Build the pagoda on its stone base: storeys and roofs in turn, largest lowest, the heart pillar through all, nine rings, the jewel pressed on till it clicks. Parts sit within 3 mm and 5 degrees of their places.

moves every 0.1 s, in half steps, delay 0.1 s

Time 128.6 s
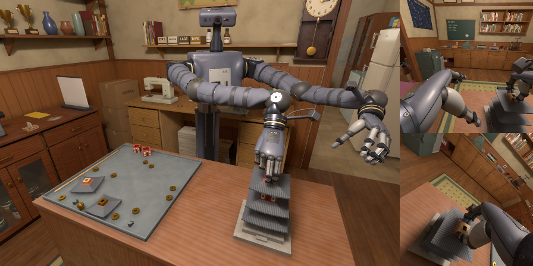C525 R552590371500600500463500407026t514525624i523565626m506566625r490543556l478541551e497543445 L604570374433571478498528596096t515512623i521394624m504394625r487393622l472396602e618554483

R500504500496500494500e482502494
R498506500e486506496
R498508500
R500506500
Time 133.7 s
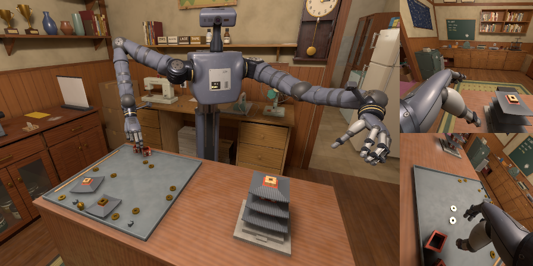C525 R419621482500600500542500409055t515512625i524582626m506581625r490540566l479539559e393505541 L604570374433571478498528596096t515512623i521394624m504394625r487393622l472396602e618555483

R520536552
R522524534502498500500
R516514516
R506504504
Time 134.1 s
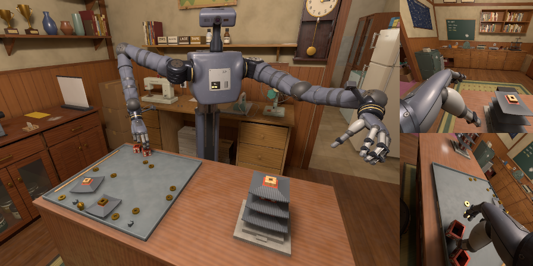C525 R423626488500600500544500410055t515512625i524582626m506581625r490540566l479539559e393512550 L604570374433571478498528596096t515512623i521394624m504394625r487393622l472396602e618555483

hold
hold
hold
R500500500
R500506500
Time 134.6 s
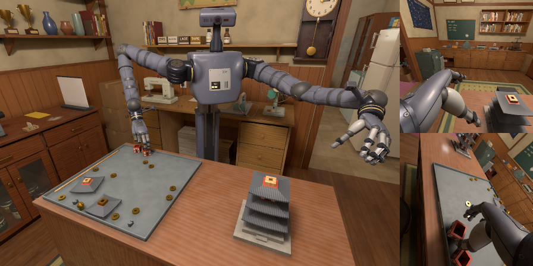C525 R423626488500600500544500410055t515512625i524582626m506581625r490540566l479539559e393512550 L604570374433571478498528596096t515512623i521394624m504394625r487393622l472396602e618555483

R500518500
R500526500
R500528500
R500526500
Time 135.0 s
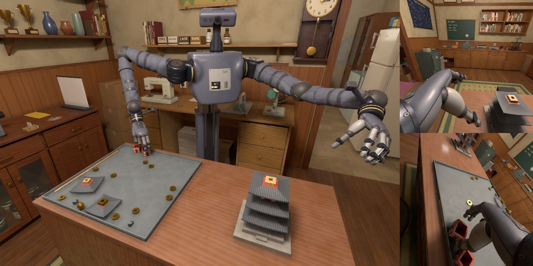C525 R423630488500600500544500410055t515512625i524582626m506581625r490540566l479539559e392519552 L604570374433571478498528596096t515512623i521394624m504394625r487393622l472396602e618555483

R500520500
R500512500
hold
hold
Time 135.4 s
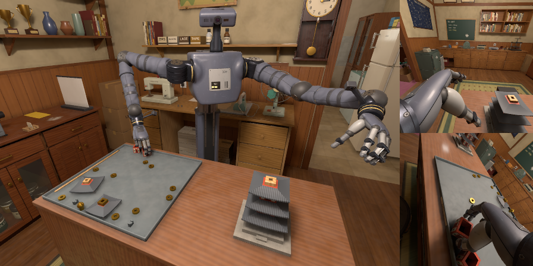C525 R423634488500600500544500410055t515512625i524582626m506581625r490540566l479539559e392522552 L604570374433571478498528596096t515512623i521394624m504394625r487393622l472396602e618555483

hold
hold
hold
R500498500
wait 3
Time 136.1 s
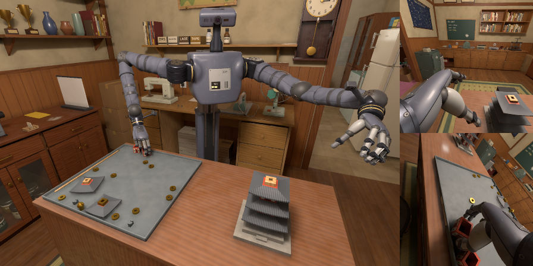C525 R423634488500600500544500410055t515512625i524582626m506581625r490540566l479539559e392522552 L604570374433571478498528596096t515512623i521394624m504394625r487393622l472396602e618555483

Rt500508500i500492500m501491500
Rt500512500i500489500m501488500
Rt500512500i500488500m500489500
Rt500504500
Rt500504499i500498499m500497499
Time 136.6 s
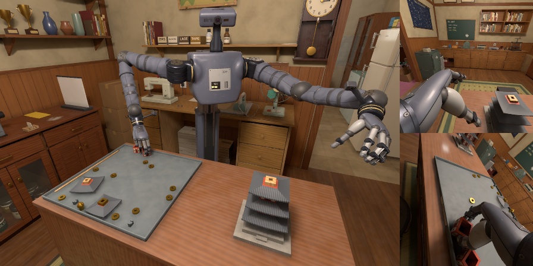C525 R423634488500600500544500410039t515518625i524572626m506572626r490540566l479539559e392522552 L604570374433571478498528596096t515512623i521394624m504394625r487393622l472396602e618555483

Rt501512497i499495498m500495497r500500498l500501498
Rt501521495i499492498m500492497r500500497l501500497
Rt501521495i499491498m499491497l501500497
R498490498t501521495i499489498m499489497r500500497l501500497
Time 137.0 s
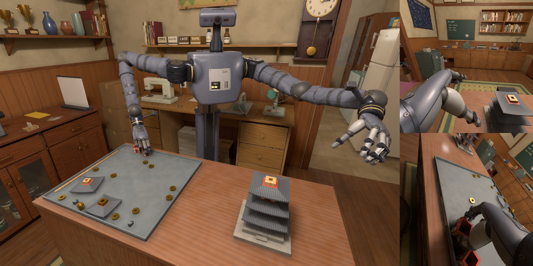C525 R422634488500600500544500410037t515520624i524572625m506572625r490540563l479539557e392522552 L604570374433571478498528596096t515512623i521394624m504394625r487393622l472396602e618555483

R492476492r500500497
R486462478500502500500l500500498
R480450460500504500500r500500497l500500498
R484440440500508500500
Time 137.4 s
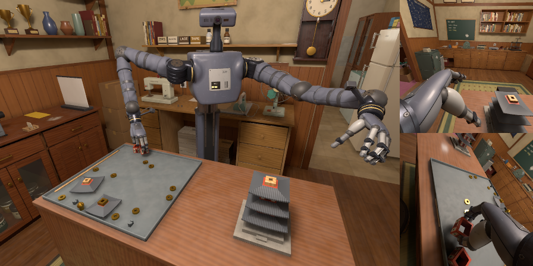C525 R419624482500600500542501409037t515520624i524572625m506572625r491540559l479539554e392512545 L604570374433571478498528596096t515512623i521394624m504394625r487393622l472396602e618555483

R495434420500512500500r499501497l500501498
R509432408500514500500e498496494
R525434402500514500500e488542512
R539438400498516500500r500501499l500501499e480572500
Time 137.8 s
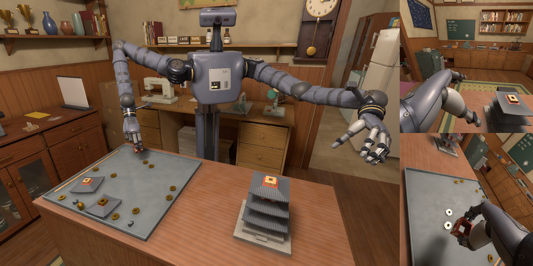C525 R422611464500600501533501406037t515520624i524572625m506572625r490541557l479540552e391511542 L604570374433571478498528596096t515512623i521394624m504394625r487393622l472396602e618554483

R551444400498516500500e472576472
R559450402498516500500
R567456404500516500500r500501499l500501499
R575460407500516500500
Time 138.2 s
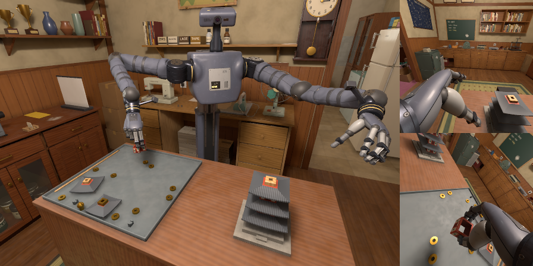C525 R435600442501600501521501402037t515520624i524572625m506572625r490542557l478541551e386526528 L604570374433571478498528596096t515512623i521394624m504394625r487393622l472396602e618554483

R579462409500516500500
R583466413500516500500
R585470417498516502500
R589472419498516502500
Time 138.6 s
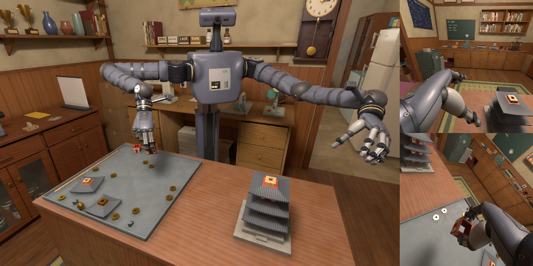C525 R453592422500600500509500400037t515520624i524572625m506572625r490542556l478542551e388535498 L604570374433571478498528596096t515512623i521394624m504394625r487393622l472396602e618554483

R593474421500516500500
R597476425500516500500e569520370
R599478427500514500500e581516381
R600478429498514500500e595512389
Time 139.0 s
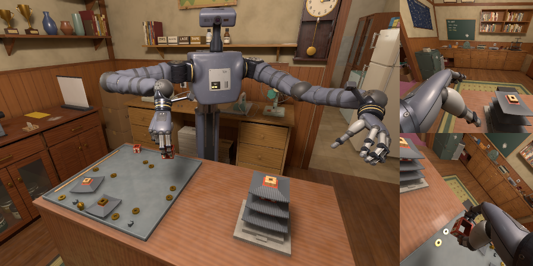C525 R474587405500600501497501400037t515520624i524572625m506572625r490542556l478542551e404541469 L604570374433571478498528596096t515512623i521394624m504394625r487393622l472396602e618555483

R604484433498516500500e603504399
R606484435498516500500
R606486437500514500500
R608490439500514500500
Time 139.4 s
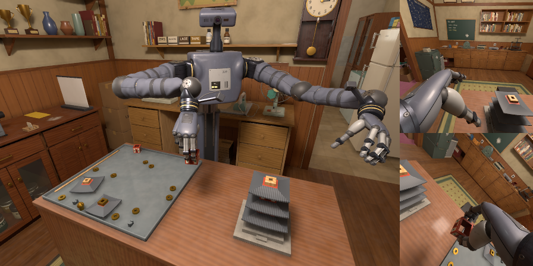C525 R498583390500600501485501401037t515520624i524572625m506572625r490542556l478542551e428542449 L604570374433571478498528596096t515512623i521394624m504394625r487393622l472396602e618555483

R612490443498516500500
R614492449498516500500
R616496453498514500500
R614498457498514500500e638484483
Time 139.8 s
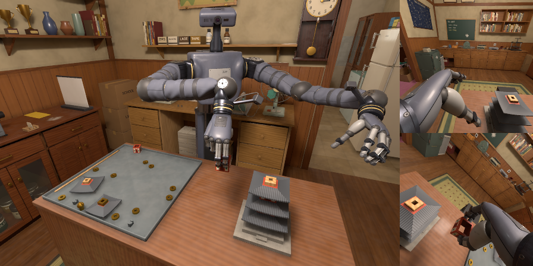C525 R523582378500600501473501404037t515520624i524572625m506572625r490542556l478542551e458541440 L604570374433571478498528596096t515512623i521394624m504394625r487393622l472396602e618555483

R610500463498514500500
R600502471498512500500
R584504481498510500500
R564504486
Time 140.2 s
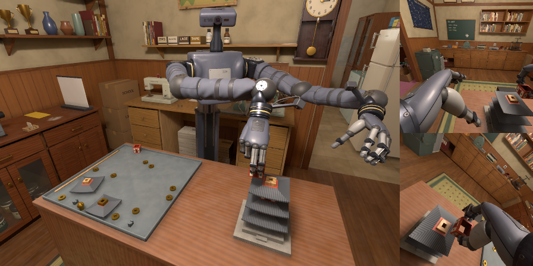C525 R545582372500600501463501407037t515520624i524572625m506572625r490542556l478542551e487538442 L604571374433571478498528596096t515512623i521394624m504394625r487393622l472396602e618555483

R542508492
R522508496
R506506498
R500502498
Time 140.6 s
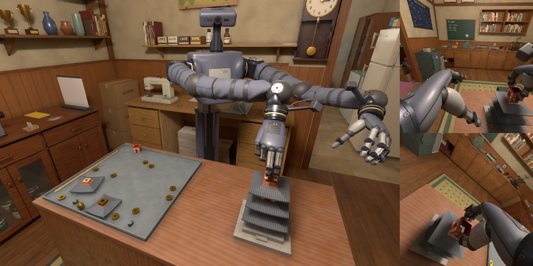C525 R551584371500600500463500407037t515520624i524572625m506572625r490542556l478542551e496539444 L604570374433571478498528596096t515512623i521394624m504394625r487393622l472396602e618555483

hold
hold
R500500500
R500502500500498500500
R500506500
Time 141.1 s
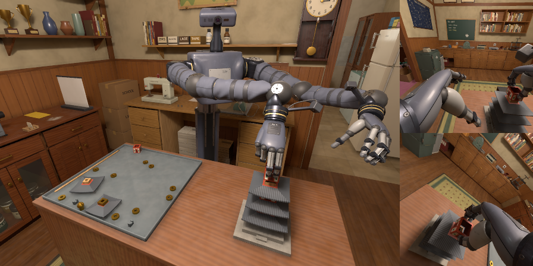C525 R552584371500600500464500407037t515520624i524572625m506572625r490542556l478542551e496539444 L604570374433571478498528596096t515512623i521394624m504394625r487393622l472396602e618554483

R500510500
R500510500
R500510500
R498510500
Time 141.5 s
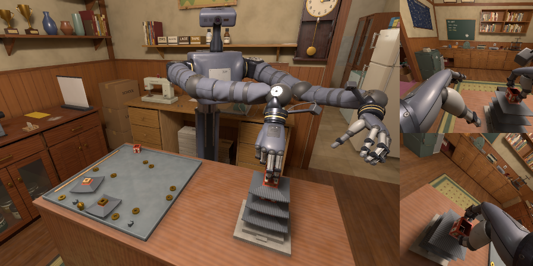C525 R552587371500600500464500407037t515520624i524572626m506572625r490542556l478542551e496540444 L604570374433571478498528596096t515512623i521394624m504394625r487393622l472396602e618554483

R498510502
R500510500
R500510500
hold
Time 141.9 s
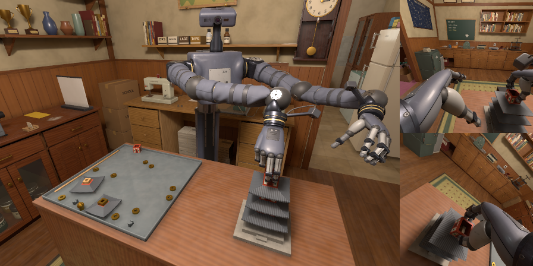C525 R551589371500600500464500407037t515520624i524572626m506572625r490542556l478542551e496541444 L604570374433571478498528596096t515512623i521394624m504394625r487393622l472396602e618554483

R500502500
Rt500520496m500489497r500501500
hold
hold
hold
